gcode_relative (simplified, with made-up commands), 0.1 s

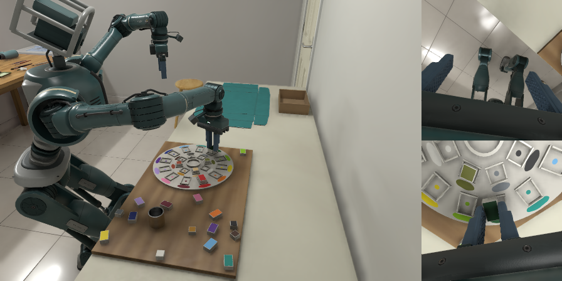R 528 -199 58, 0 -1 -100, -59 80 -1, 20. L 391 144 251, 0 0 -100, 0 -100 0, 110. Base. Camera 290 -1117 607, 21 85 -48, 97 -24 1

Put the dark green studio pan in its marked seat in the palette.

T1 G91 G1 X-0.3 Y2.3 Z-0.9 A-0.2 B0.2 C-0.4 S16.1
